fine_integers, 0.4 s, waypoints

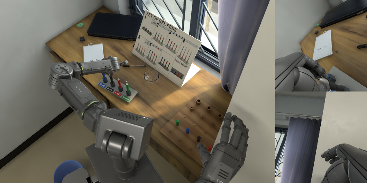R 236 -120 1640, 53 74 -42, 65 -3 76, 81, tips 13 -10 103, 18 89 104, 3 90 105, -11 90 102, -24 88 86. L 249 666 1009, 0 0 -100, 12 -99 0, 7, tips 12 -29 105, 20 -48 106, 5 -49 105, -8 -34 53, -18 -33 48. Base. Camera 5 -276 2165, 22 53 -82, 87 -49 -8
23578,-11997,163994,14756,21721,16732,8060,1257,-1037,10329,1774,8902,10426,333,8964,10527,-1053,8993,10217,-2366,8786,8575,24875,66568,100896,-31339,-1867,4,707,1222,-2872,10469,2018,-4771,10566,542,-4907,10539,-796,-3362,5260,-1769,-3285,4768,0,0,0

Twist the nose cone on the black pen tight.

23449,-12035,164010,14765,21717,16746,8060,1252,-1034,10329,1776,8898,10428,330,8961,10529,-1056,8989,10218,-2367,8783,8577,24675,66582,100811,-29563,10632,30,0,1319,-3399,10313,2003,-4544,10547,537,-4777,10485,-801,-3370,5237,-1753,-3283,4761,8,-4,-2
